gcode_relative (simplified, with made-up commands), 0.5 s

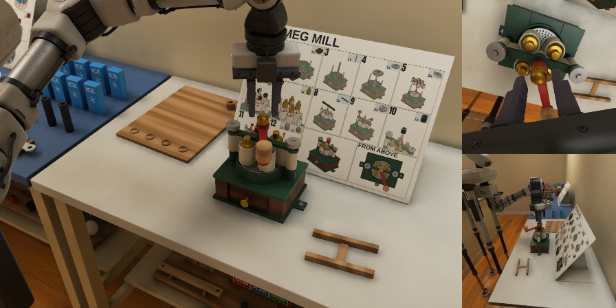R 587 -357 207, 0 0 -100, 35 -94 0, 31. Base. Camera -114 -543 645, 75 27 -60, 33 -95 -1

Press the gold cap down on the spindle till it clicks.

G91 G1 X0.0 Y0.0 Z0.0 A0.0 B0.0 C0.0 S0.0
